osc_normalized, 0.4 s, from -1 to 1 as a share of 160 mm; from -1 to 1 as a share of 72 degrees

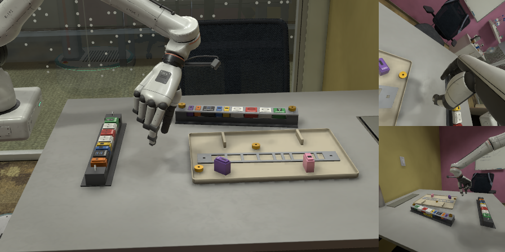R 586 -272 108, -17 9 -98, -46 -89 0, 36, tips 21 27 176, 21 106 178, 9 62 105, -14 57 94, -31 56 85. Base. Camera 558 -1625 741, 8 91 -41, 100 -9 -2

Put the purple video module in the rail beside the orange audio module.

[0.347, -0.116, 0.001, -0.010, -0.049, 0.346, 0.48, 0.000, 0.000, 0.000, 0.000, 0.000, 0.000, 0.000, 0.000, 0.000, 0.000, 0.000, 0.000, 0.000, 0.000, 0.000, 0.000, 0.000, 0.000]
